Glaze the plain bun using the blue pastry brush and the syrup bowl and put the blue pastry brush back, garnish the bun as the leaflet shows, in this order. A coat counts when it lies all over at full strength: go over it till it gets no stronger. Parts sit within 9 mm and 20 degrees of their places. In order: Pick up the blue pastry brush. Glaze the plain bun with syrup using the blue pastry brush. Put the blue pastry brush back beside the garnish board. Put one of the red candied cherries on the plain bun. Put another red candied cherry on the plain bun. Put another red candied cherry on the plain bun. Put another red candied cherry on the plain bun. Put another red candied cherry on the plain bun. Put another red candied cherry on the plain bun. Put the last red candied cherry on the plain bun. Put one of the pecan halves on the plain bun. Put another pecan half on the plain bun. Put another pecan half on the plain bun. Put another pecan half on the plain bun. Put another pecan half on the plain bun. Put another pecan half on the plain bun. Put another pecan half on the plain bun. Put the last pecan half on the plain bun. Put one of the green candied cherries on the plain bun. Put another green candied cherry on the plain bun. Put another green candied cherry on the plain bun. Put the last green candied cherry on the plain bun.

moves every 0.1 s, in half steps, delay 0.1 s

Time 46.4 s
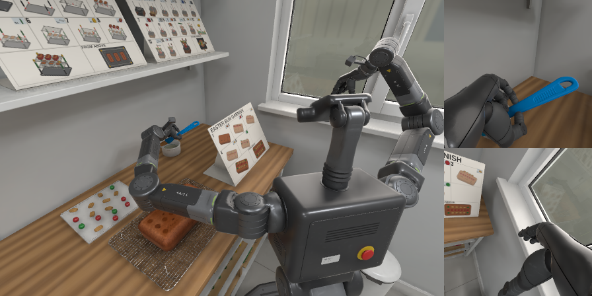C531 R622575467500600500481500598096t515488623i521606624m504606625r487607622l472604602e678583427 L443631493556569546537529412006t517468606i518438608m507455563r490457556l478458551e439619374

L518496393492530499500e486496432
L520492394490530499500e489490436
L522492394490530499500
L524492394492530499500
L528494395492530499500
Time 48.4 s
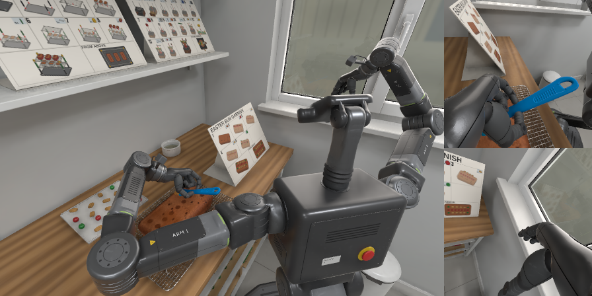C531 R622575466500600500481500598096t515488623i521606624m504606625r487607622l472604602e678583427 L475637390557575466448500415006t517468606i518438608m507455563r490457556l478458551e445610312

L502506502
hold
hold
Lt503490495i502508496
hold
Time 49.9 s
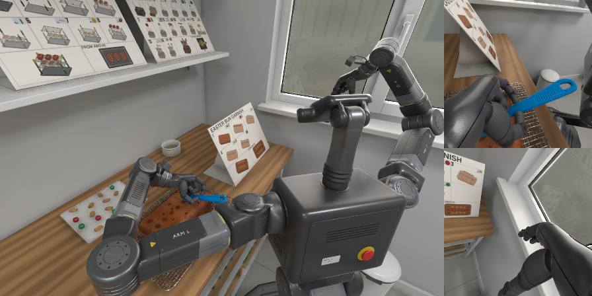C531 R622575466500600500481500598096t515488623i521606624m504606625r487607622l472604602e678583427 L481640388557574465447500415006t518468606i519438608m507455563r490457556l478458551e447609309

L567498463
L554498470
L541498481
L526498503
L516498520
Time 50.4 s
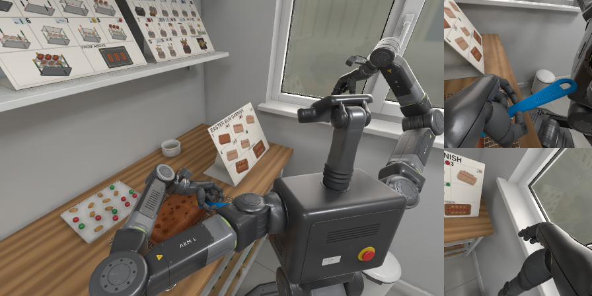C531 R622575466500600500481500598096t515488623i521606624m504606625r487607622l472604602e678583427 L496640379557575465447500415006t518468606i519439608m507455563r490457556l478458551e454608300

L497500524
L475500523
L453498527
L438498533
L434500535
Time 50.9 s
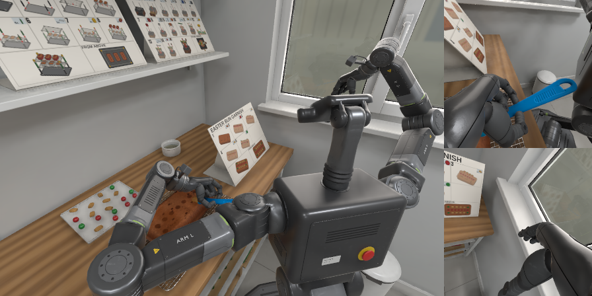C531 R622575466500600500481500598096t515488623i521606624m504606625r487607622l472604602e678583427 L493640385557574465447500415006t518468606i519438608m507455563r490457556l478458551e450608305

L436500535
L448498530
L465498524
L494498532
L520498539
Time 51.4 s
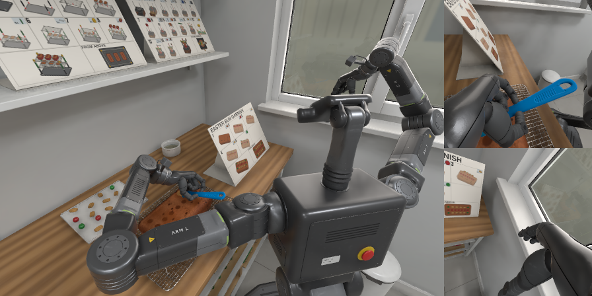C531 R622575466500600500481500598096t515488623i521606624m504606625r487607622l472604602e678583427 L478640393557574465447500415006t518468606i519438608m507455563r490457556l478458551e445610314

L532498522
L537498496
L549498476
L564498465e516498468
L571498464e516502464
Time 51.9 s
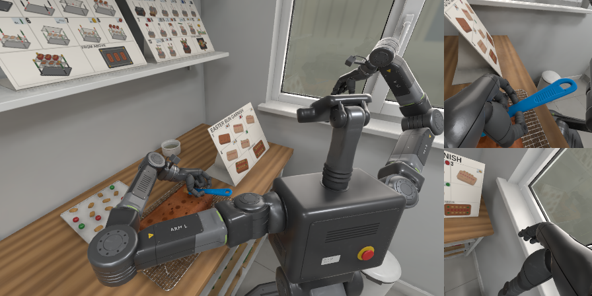C531 R622575467500600500481500598096t515488623i521606624m504606625r487607622l472604602e678583427 L485640395557574465447500415006t518468606i519438608m507455563r490457556l478458551e444610316

L568498466
L554498472
L540498483
L528498503
L516500520
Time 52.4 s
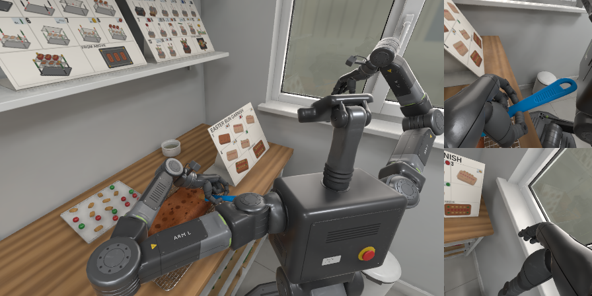C531 R622575466500600500481500598096t515488623i521606624m504606625r487607622l472604602e678583427 L501640387557575465447500415006t518468606i519438608m507455563r490457556l478458551e447609309

L497500524
L475498521
L453498523
L438498529
L430500534
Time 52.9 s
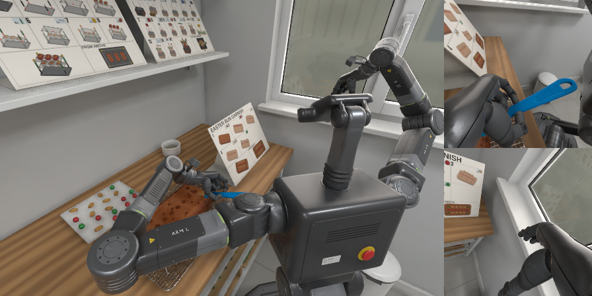C531 R622575466500600500481500598096t515488623i521606624m504606625r487607622l472604602e678583427 L498640393557574465447500415006t518468606i519438608m507455563r490457556l478458551e444610314

L432500532
L445498526500500500500
L462496518
L481482508
L491466495
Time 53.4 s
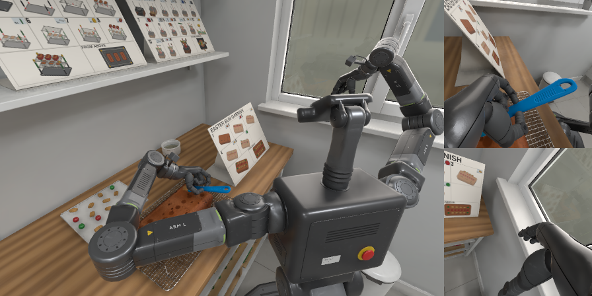C531 R622575467500600500481500598096t515488623i521606624m504606625r487607622l472604602e678583427 L482640400557574465447500415006t518468606i519438608m507455563r490457556l478458551e442611321

L482456468
L465462440
L454490424
L456522428e531498441
L473538455
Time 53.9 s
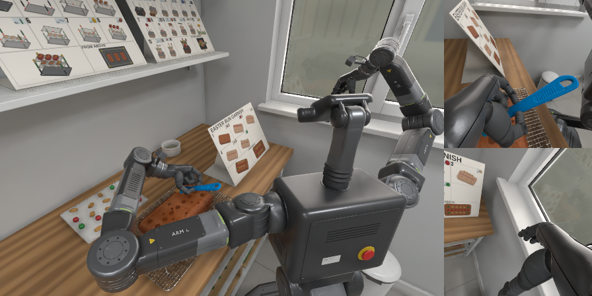C531 R622575466500600500481500598096t515488623i521606624m504606625r487607622l472604602e678583427 L474633389557574465448500415006t518468606i519439607m507455563r490457556l478458551e446610312

L492538481
L517522490
L536506486
L540498485
L532498488
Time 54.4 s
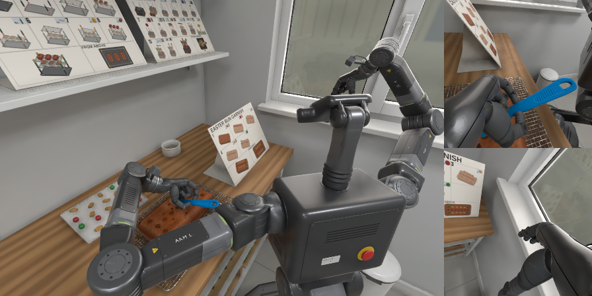C531 R622575467500600500481500598096t515488623i521606624m504606625r487607622l472604602e678583427 L474640382557574465447500415006t518468606i519439607m507455563r490457556l478458551e450609305

L504498504
L477498522
L468500529
L471500521
L474498495
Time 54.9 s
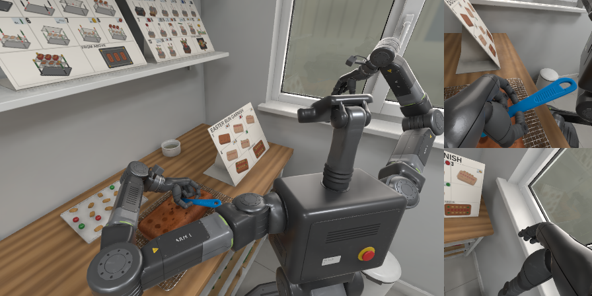C531 R622575466500600500481500598096t515488623i521606624m504606625r487607622l472604602e678583427 L474640383557574465448500415006t518468606i519439607m507455563r490457556l478458551e449609307

L475498471
L475498457
L481498457
L504498466
L529498477
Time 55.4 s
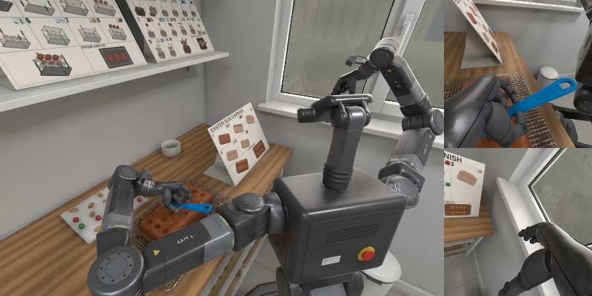C531 R622575466500600500481500598096t515488623i521606624m504606625r487607622l472604602e678583427 L467640377557574465448500415006t518468606i519439607m507455563r490457556l478458551e451609303

L538498484
L529498489
L504498504
L477498522
L468500529
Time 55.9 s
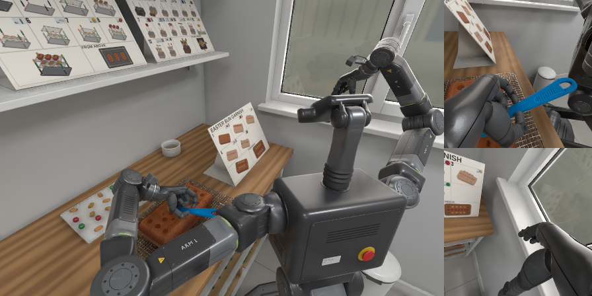C531 R622575466500600500481500598096t515488623i521606624m504606625r487607622l472604602e678583427 L473640373557574465447500415006t518468606i519439607m507455563r490457556l478458551e455608298

L478500520
L511498489
L543498461
L555498456e540500450
L552498470e530504465
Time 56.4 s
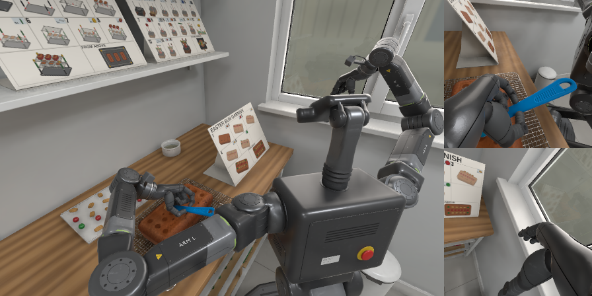C531 R622575467500600500481500598096t515488623i521606624m504606625r487607622l472604602e678583427 L472640373557574465447500415006t518468606i519439607m507455563r490457556l478458551e455608298

L541498481
L532498488
L519498494
hold
hold
